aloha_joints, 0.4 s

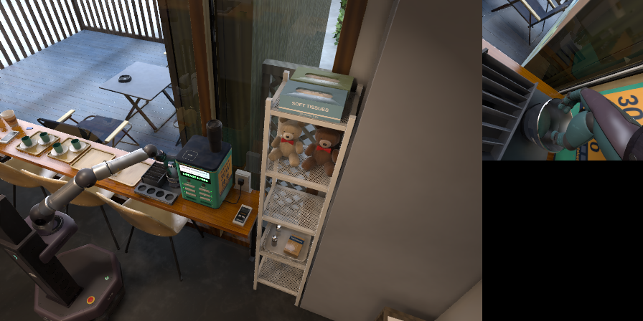R joints 53 55 34 40 -29 54 -24, 617 -478 113, -12 -24 -96, 97 -23 -7, 44, tips 15 17 125, 24 76 125, 6 76 126, -10 40 64, -22 39 59. Torso joints 470. Base. Camera -502 -1362 1474, 68 26 -68, 36 -93 0
[0.933, 0.961, 0.599, 0.703, -0.503, 0.945, -0.416, 0.46, 0.015, 0.017, 0.125, 0.024, 0.076, 0.125, 0.006, 0.076, 0.126, -0.010, 0.040, 0.064, -0.022, 0.039, 0.059, 0.470, 0.000, 0.000, 0.000]

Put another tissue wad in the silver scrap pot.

[0.931, 0.935, 0.600, 0.712, -0.499, 0.961, -0.408, 0.45, 0.015, 0.018, 0.125, 0.024, 0.076, 0.126, 0.006, 0.076, 0.126, -0.010, 0.040, 0.066, -0.021, 0.039, 0.059, 0.470, 0.000, 0.000, 0.000]
